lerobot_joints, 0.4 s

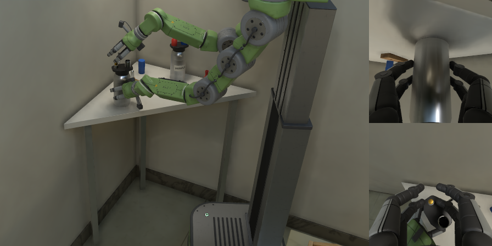R joints 2 -32 74 68 152 78 -102, 603 -241 1066, 69 -12 -71, -20 -98 -3, 23, tips 18 -19 147, 18 19 147, -18 20 147, -18 -20 147. L joints -36 28 -9 59 45 -30 -127, 572 -248 885, 49 -69 -53, 82 58 0, 67, tips 18 43 146, 18 -40 147, -18 -40 147, -18 43 147. Torso joints 830. Base. Camera 359 1517 1942, -3 -82 -57, -100 0 6
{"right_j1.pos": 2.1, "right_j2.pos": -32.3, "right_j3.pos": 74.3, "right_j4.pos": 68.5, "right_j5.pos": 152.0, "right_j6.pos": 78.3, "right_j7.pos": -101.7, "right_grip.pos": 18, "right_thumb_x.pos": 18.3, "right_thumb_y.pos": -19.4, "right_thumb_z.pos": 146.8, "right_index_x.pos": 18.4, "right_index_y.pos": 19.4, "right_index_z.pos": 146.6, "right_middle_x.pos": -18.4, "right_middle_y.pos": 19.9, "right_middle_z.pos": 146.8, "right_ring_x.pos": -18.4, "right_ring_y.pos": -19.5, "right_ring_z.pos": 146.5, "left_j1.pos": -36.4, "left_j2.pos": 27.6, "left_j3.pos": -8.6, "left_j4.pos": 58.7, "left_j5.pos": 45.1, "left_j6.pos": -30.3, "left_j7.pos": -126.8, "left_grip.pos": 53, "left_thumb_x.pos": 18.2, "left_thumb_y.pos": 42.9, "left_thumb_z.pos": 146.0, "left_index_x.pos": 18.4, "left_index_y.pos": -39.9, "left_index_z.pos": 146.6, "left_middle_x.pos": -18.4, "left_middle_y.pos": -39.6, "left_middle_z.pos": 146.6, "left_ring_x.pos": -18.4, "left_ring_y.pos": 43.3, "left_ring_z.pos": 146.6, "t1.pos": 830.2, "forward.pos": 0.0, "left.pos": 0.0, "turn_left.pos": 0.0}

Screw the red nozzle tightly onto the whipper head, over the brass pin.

{"right_j1.pos": -3.3, "right_j2.pos": -13.5, "right_j3.pos": 80.6, "right_j4.pos": 46.2, "right_j5.pos": 125.4, "right_j6.pos": 114.3, "right_j7.pos": -86.3, "right_grip.pos": 19, "right_thumb_x.pos": 18.3, "right_thumb_y.pos": -20.2, "right_thumb_z.pos": 146.8, "right_index_x.pos": 18.4, "right_index_y.pos": 19.6, "right_index_z.pos": 146.5, "right_middle_x.pos": -18.4, "right_middle_y.pos": 20.5, "right_middle_z.pos": 146.9, "right_ring_x.pos": -18.4, "right_ring_y.pos": -19.9, "right_ring_z.pos": 146.5, "left_j1.pos": -36.4, "left_j2.pos": 27.4, "left_j3.pos": -8.6, "left_j4.pos": 59.0, "left_j5.pos": 45.3, "left_j6.pos": -30.2, "left_j7.pos": -127.0, "left_grip.pos": 41, "left_thumb_x.pos": 18.5, "left_thumb_y.pos": 25.0, "left_thumb_z.pos": 143.5, "left_index_x.pos": 19.4, "left_index_y.pos": -10.3, "left_index_z.pos": 140.7, "left_middle_x.pos": -17.4, "left_middle_y.pos": -9.9, "left_middle_z.pos": 139.7, "left_ring_x.pos": -17.4, "left_ring_y.pos": 10.0, "left_ring_z.pos": 139.5, "t1.pos": 830.2, "forward.pos": 0.0, "left.pos": 0.1, "turn_left.pos": 0.0}
